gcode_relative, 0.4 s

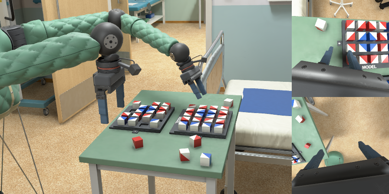R 847 -373 270, 0 0 -100, 0 -100 0, 110. L 973 315 79, 48 -11 -87, -22 -98 0, 46. Camera 1277 -1334 695, -30 89 -35, 95 30 -5

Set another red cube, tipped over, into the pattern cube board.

T1 G91 G1 X0.1 Y0.3 Z0.0
T2 G91 G1 X73.0 Y51.7 Z-9.7 A-2.4 B-10.4 C-4.7 S45.9
